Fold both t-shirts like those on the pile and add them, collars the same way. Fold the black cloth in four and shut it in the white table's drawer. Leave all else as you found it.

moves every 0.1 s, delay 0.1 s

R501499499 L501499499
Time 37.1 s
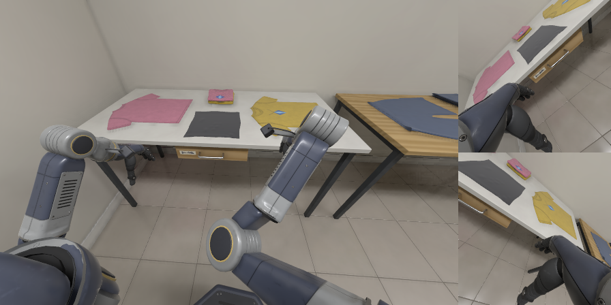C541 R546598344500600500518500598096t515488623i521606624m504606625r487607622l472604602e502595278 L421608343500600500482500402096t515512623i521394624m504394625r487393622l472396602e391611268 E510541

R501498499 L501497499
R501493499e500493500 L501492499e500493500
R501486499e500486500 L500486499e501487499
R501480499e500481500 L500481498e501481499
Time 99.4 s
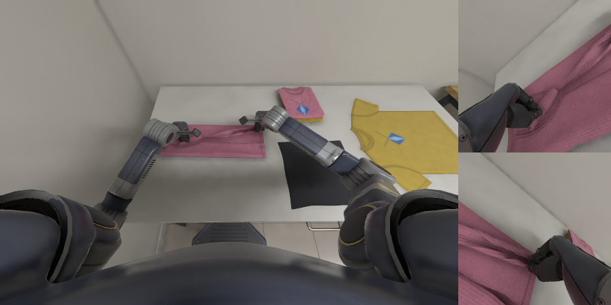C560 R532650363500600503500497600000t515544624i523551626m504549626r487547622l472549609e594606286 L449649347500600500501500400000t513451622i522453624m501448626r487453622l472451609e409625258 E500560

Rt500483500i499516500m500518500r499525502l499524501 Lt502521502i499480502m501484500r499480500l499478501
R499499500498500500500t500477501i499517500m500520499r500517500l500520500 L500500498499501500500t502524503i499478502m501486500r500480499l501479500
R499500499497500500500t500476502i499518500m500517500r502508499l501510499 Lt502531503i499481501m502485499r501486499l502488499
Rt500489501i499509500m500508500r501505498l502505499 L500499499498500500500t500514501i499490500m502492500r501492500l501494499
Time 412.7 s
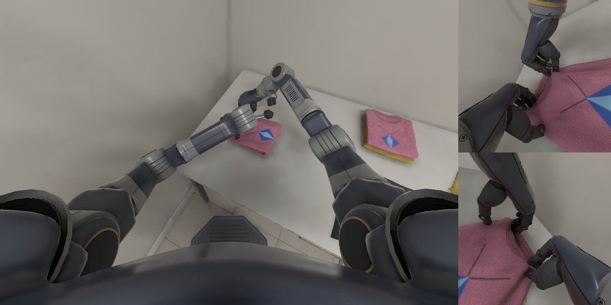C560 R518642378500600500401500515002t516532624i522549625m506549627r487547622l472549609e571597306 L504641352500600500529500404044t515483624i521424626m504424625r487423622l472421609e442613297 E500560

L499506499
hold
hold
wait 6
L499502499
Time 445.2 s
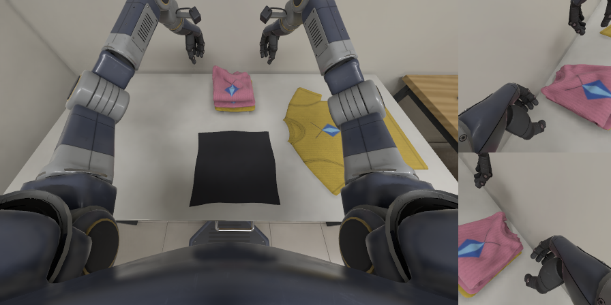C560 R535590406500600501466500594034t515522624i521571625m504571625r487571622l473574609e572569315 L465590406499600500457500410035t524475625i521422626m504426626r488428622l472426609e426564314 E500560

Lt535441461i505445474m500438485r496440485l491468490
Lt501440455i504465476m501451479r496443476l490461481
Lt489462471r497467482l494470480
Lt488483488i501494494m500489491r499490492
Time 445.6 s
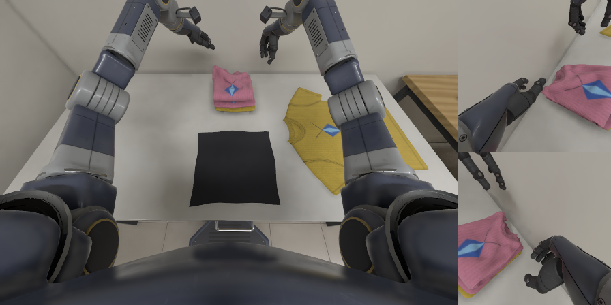C560 R535590406500600501466500594034t515522624i521571625m504571625r487571622l473574609e572569315 L465590406499600501457500410031t568405579i527361601m504358613r483365607l462388596e426564314 E500560

Lt492496500i500497497m500491492r499493493l499494494
L501501499t496498500l499497497
L508508501505496499500
L517515504510492497500r500499499l500499499
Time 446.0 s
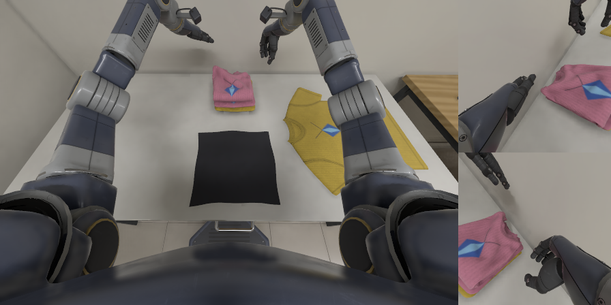C560 R535590406500600501466499594034t515522624i521571625m504571625r487571622l473574609e572569315 L466590407500600502458501409030t556397575i527357597m504347602r482355598l460377585e426564315 E500560

L520519505512491496500l500501500
L521519504513491496500t501500500l500501500
L521519504513491496500
L521519505512492497500
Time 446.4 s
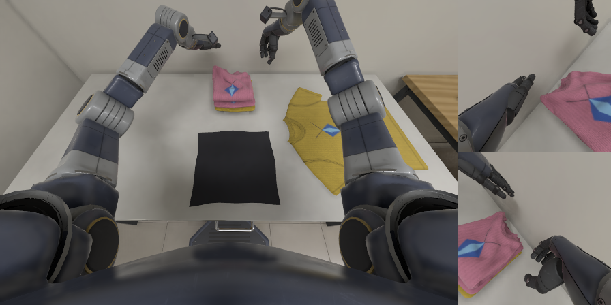C560 R535590406500600501466500594034t515522624i521571625m504571625r487571622l473574609e572569315 L475599410504598520472520406030t556396575i527356597m504346602r482355597l460378585e423575312 E500560

L522519505512492497500
L522519505513491496500t498499500
L522519504513491496500
L520520504511492497500
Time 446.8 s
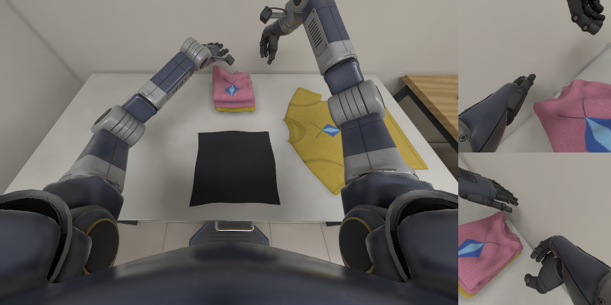C560 R535590406500600501466500594034t515522624i521571625m504571625r487571622l473574609e572569315 L484607413505592539485539409030t556396574i527356597m504346602r482355598l460378585e426584311 E500560

L512521502507495498500t501500500
L504522500e506509497
L500521499
L499521499t499500500
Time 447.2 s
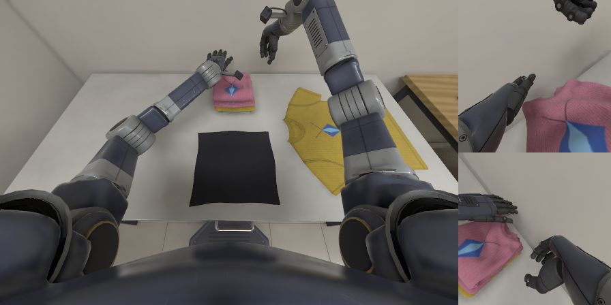C560 R535590406500600501466499594034t515522624i521571625m504571625r487571622l473574609e572569315 L489617415504588546492547412030t557397574i527356597m504346602r482355598l460378585e431591309 E500560

L500522499t498499500
L501520499t499500500
L501512498
hold
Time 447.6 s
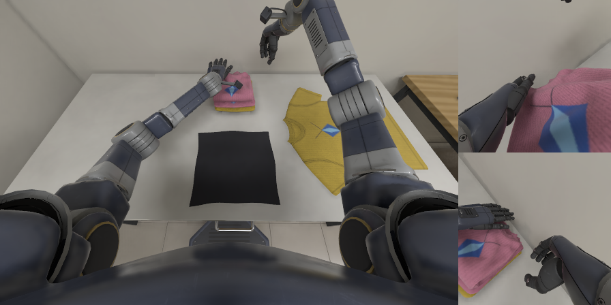C560 R535590406500600501466500594034t515522624i521571625m504571625r487571622l473574609e572569315 L489626415504588546492547412030t556396574i527356597m504346602r482355598l460378585e433596307 E500560

L499499499t500499500
hold
hold
Lt500501500
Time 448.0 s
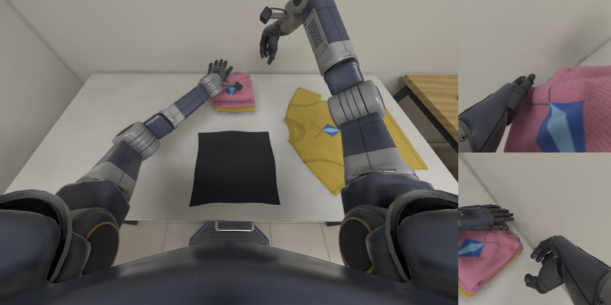C560 R535590406500600501466499594034t515522624i521571625m504571625r487571622l473574609e572569315 L489627415504588546492547412029t556396574i527356597m504346602r482355598l460378585e433596307 E500560

L499499500t501500500
Lt500500501
hold
L500498499t499500500
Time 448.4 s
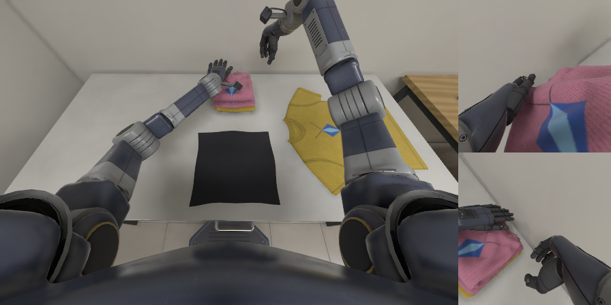C560 R535590406500600501466499594034t515522624i521571625m504571625r487571622l473574609e572569315 L489627415504588546492547412030t557397575i527356597m504346602r482355598l460378585e433596307 E500560

Lt500500499
hold
L499501499t498499500
L499503499t499499500
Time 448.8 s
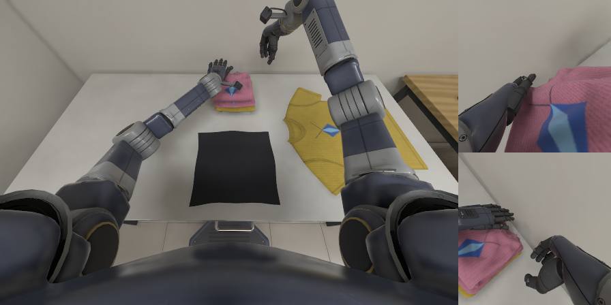C560 R535590406500600501466499594034t515522624i521571625m504571625r487571622l473574609e572569315 L489626415504588546492547412030t557397574i527356597m504346602r482355598l460378585e433596308 E500560

L499504499t498499500
L500504500t501500500
L500505500t500501500
L499505500t500501500
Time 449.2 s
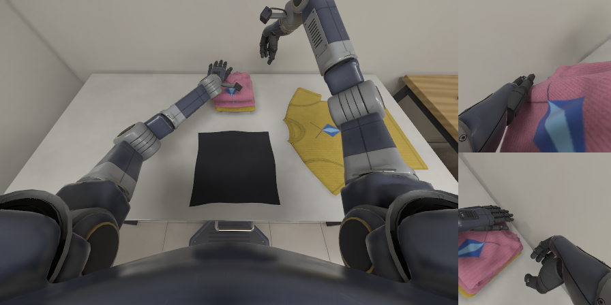C560 R535590406500600501466499594034t515522624i521571625m504571625r487571622l473574609e572569315 L489628416504588546492547412029t556396574i527356597m504346602r482355598l460378585e434596307 E500560

L499505499t499500500
L500505499
L500505500
L499505500t498499500
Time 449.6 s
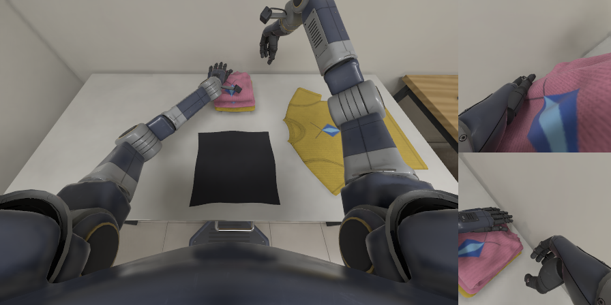C560 R535590406500600501466499594034t515522624i521571625m504571625r487571622l473574609e572569315 L489631416504588546492547412030t556397574i527356597m504346602r482355598l460378585e434597307 E500560

L499505499t501500500
L500505499t501500500
L500504500
L499504500t499500500
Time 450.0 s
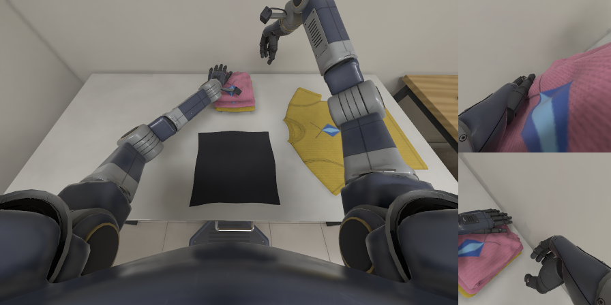C560 R535590406500600501466499594034t515522624i521571625m504571625r487571622l473574609e572569315 L489634416504588546492547412030t556396574i527356597m504346602r482355598l460378585e435598307 E500560

L499505500t501500500
L499505500t499500500
L499505500
L500505500
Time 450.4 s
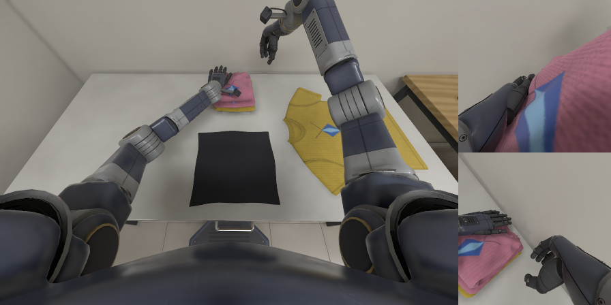C560 R535590406500600501466499594034t515522624i521571625m504571625r487571622l473574609e572569315 L488636417504588546492547412029t555396574i527356597m504346602r482355598l460378585e436598307 E500560

L500505499
Lt501500500
L499501499
Lm500500499
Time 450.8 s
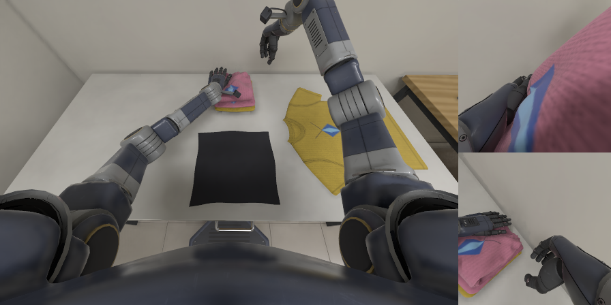C560 R535590406500600501466499594034t515522624i521571625m504571625r487571622l473574609e572569315 L488637417504588546492547412029t556396574i527356597m504346602r482355598l460378585e437599307 E500560

hold
hold
Lm500500499
Lm500500498
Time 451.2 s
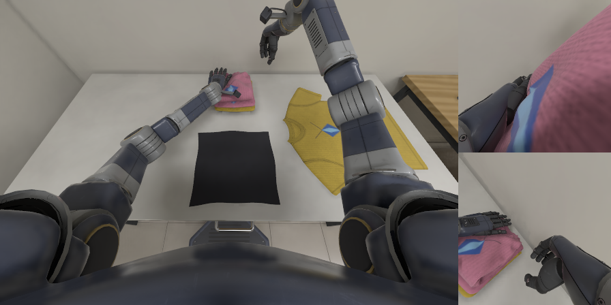C560 R535590406500600501466499594034t515522624i521571625m504571625r487571622l473574609e572569315 L488638417504588546492547412028t556396574i527356597m504349605r482355598l460378585e437599307 E500560

L499495499m500499497e499495503
L499487499m500495491
L500481499
L500479499m500498497
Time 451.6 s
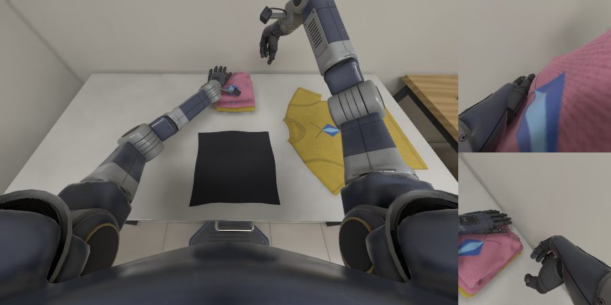C560 R535590406500600501466500594034t515522624i521571625m504571625r487571622l473574609e572569315 L488634417504589546492547412029t556396574i527356597m504348603r482355598l460378585e436597307 E500560

L499479499m500500501
L500479499
L494478495499502500500
L484478488496505501500
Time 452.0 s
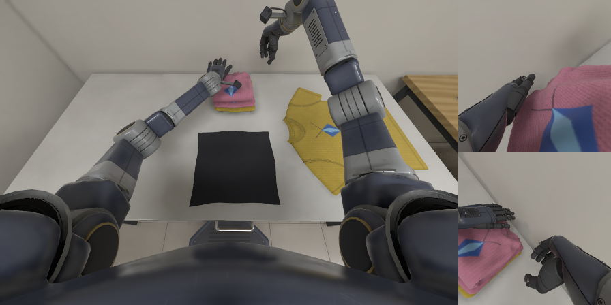C560 R535590406500600501466499594034t515522624i521571625m504571625r487571622l473574609e572569315 L488625417505589546491546412029t556396574i527356597m504347602r482355598l460378585e434595308 E500560

L478478484495507501500e470489498
L478478484494507501500
L478478484494507502500
L479477484494507502500
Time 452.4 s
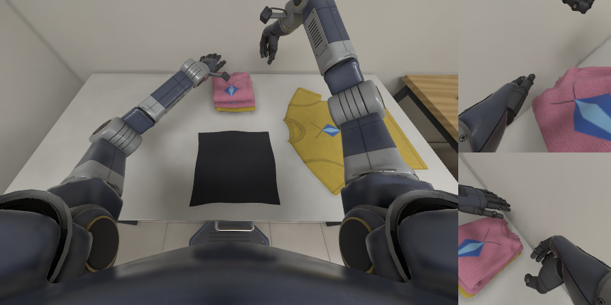C560 R535590406500600501466499594034t515522624i521571625m504571625r487571622l473574609e572569315 L479616411507592539482539410029t556396574i527356597m504347602r482355598l460378585e422591307 E500560

L479477484494507501500
L479477485494507501500
L478478485494507501500
L479478484494506501500
